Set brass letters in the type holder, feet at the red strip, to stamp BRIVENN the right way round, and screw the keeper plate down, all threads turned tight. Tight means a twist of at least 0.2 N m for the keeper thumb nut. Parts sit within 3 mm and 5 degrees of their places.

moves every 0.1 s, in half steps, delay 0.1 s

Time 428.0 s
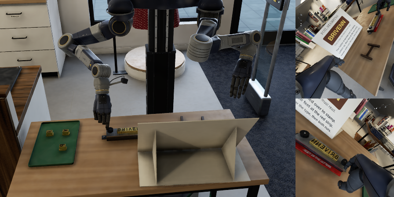C532 R455722544500600500509500400024t515519625i514572625m507543574r490540566l479539560e403663631 L601692569500600500544500590096t515512623i521394624m504394625r487393622l472396602e553635554

R530500484i502503500
R520502476i501506501
R506502472i500509502
R492500474i499510502
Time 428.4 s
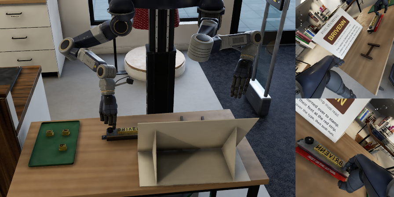C532 R461722541500600500510500401021t515519625i517567624m507543574r490540566l479539560e404667626 L602693569500600500544500590096t515512623i521394624m504394625r487393622l472396602e553635554

R482500480i499510501
R474500484i498509500
R476500492i498506500
Ri498501500
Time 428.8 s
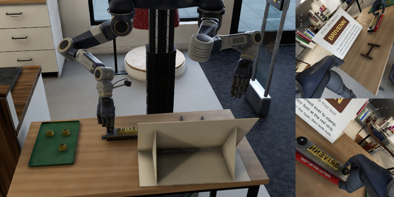C532 R458722536500600500510500401028t515519625i516580626m507543574r490540566l479539560e403666622 L602693569500600500544500590096t515512623i521394624m504394625r487393622l472396602e553635554

Ri499498500
Ri500496500
Ri500495500
Ri500495500
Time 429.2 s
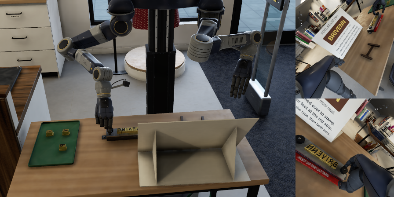C532 R457722536500600500510500401028t515519625i515579626m507543574r490540566l479539560e403665623 L601693569500600500544500590096t515512623i521394624m504394625r487393622l472396602e553635554

R496498504i500494500
R486498508i501494499
R480500514i501494499
R482500522i501493499
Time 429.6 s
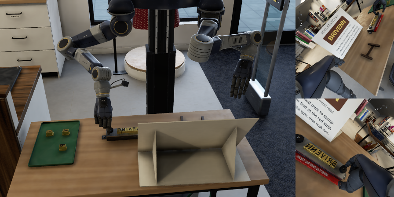C532 R455722537500600500510500401027t515519625i515578626m507543574r490540566l479539560e403665624 L601693568500600500544500590096t515512623i521394624m504394625r487393622l472396602e553635554

R490498528e496484524
R502498530i501492499e494482518
R514498528i501492499e496486506
R524498522e496492496
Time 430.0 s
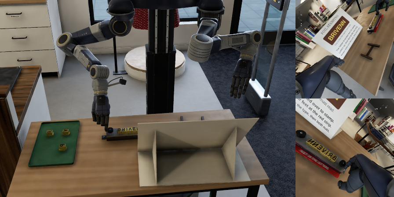C532 R453722542500600500509500400025t515519625i515574625m507543574r490540566l479539560e402661629 L601692569500600500544500590096t515512623i521394624m504394625r487393622l472396602e553635554

R530500512e500504486
R534500502i501500500
R530500490i501503501
R520500480i500506501
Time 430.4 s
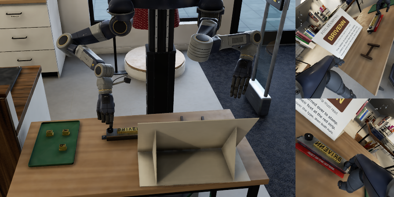C532 R459722544500600500510500400021t515519625i516567624m507543574r490540566l479539560e402662628 L601693569500600500544500590096t515512623i521394624m504394625r487393622l472396602e553635554

R510500476i500508502
R500500474i499510502
R486500474i499512502
R476500480i498511501
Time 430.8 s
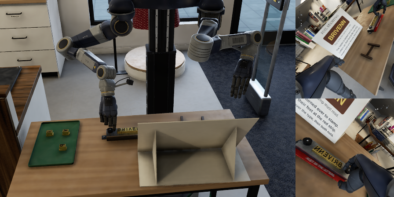C532 R461722539500600500510500401022t515519625i517569625m507543574r490540566l479539560e403664622 L602693569500600500544500590096t515512623i521394624m504394625r487393622l472396602e553635554

R466500488i497511500
R466500502
R474498514i498499499
R484498522i500496500
